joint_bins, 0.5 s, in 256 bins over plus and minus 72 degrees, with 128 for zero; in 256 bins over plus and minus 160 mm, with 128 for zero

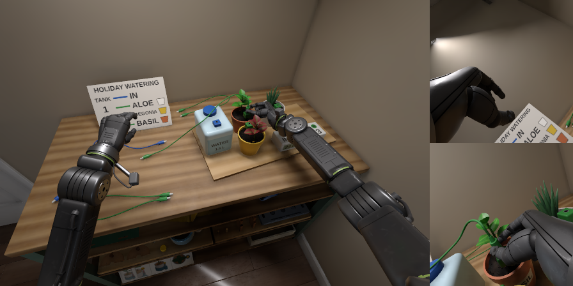R joints 47 26 -44 55 114 -17 4, 728 -143 140, 35 88 -31, 94 -33 10, 0, tips 16 32 104, 14 52 106, 5 38 52, -8 36 47, -19 35 43. L joints -1 19 -1 132 10 -34 3, 530 212 251, 85 -4 -53, -51 20 -83, 14, tips 13 -21 105, 13 -58 105, 6 -37 62, -8 -33 55, -18 -34 49. Torso joints 800. Base. Head -1 48. Camera 130 -1 609, 68 -1 -74, -2 -100 0

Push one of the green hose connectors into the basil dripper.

127 126 131 125 129 126 123 0 128 128 128 128 128 128 128 128 128 128 128 128 128 128 128 128 128 128 128 128 128 128 46 128 128 128 128 128 128 128 128 128 128 128 128 128 128 128 128 128 128 128 128 128
